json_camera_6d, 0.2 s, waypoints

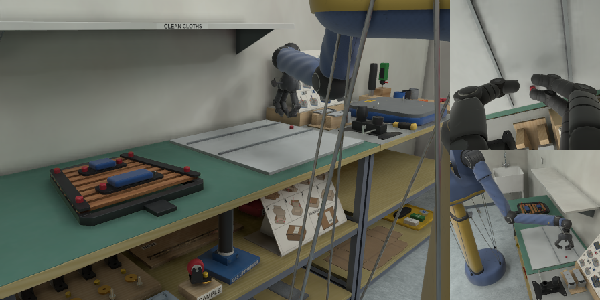R 262 -144 1773, -1 96 27, -40 -26 88, 18, tips 0 -21 159, 15 20 160, -15 19 160. Base. Camera 1199, 0 -96 -28
{"arm": {"position": [0.262, -0.144, 1.773], "rotation": [-0.916, 0.098, -0.388, -0.400, -0.255, 0.880], "gripper": 0.018, "thumb": [0.000, -0.021, 0.159], "index": [0.015, 0.020, 0.160], "middle": [-0.015, 0.019, 0.160]}, "base": [0.000, 0.000, 0.000]}

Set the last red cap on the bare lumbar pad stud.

{"arm": {"position": [0.284, -0.144, 1.802], "rotation": [-0.925, 0.102, -0.366, -0.380, -0.265, 0.886], "gripper": 0.018, "thumb": [0.000, -0.021, 0.158], "index": [0.015, 0.020, 0.160], "middle": [-0.015, 0.019, 0.160]}, "base": [0.000, 0.000, 0.000]}
